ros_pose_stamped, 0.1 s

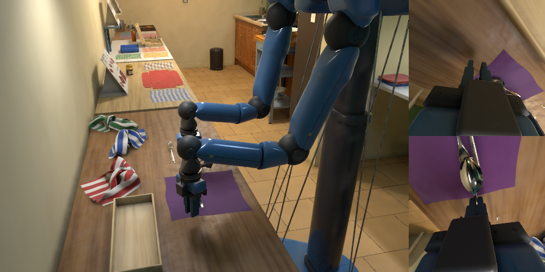R 466 -130 864, 0 -1 -100, 100 -6 0, 6. L 515 186 866, 0 0 -100, 49 -87 0, 18. Base. Camera 647 1065 1540, -18 -89 -42, -98 21 -2
right_pose: {position: {x: 0.4664, y: -0.1296, z: 0.8642}, orientation: {x: 0.729, y: 0.685, z: -0.002, w: 0.002}}
right_gripper: {position: 0.0062}
left_pose: {position: {x: 0.5145, y: 0.1864, z: 0.8659}, orientation: {x: 0.968, y: 0.251, z: 0.001, w: 0.000}}
left_gripper: {position: 0.0177}
base: {forward: 0.0000, left: 0.0000, turn_left: 0.000}

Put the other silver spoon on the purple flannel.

right_pose: {position: {x: 0.4725, y: -0.0883, z: 0.8626}, orientation: {x: 0.723, y: 0.690, z: 0.004, w: -0.001}}
right_gripper: {position: 0.0059}
left_pose: {position: {x: 0.5217, y: 0.1953, z: 0.8651}, orientation: {x: 0.979, y: 0.204, z: 0.001, w: 0.001}}
base: {forward: -0.0001, left: 0.0000, turn_left: 0.000}
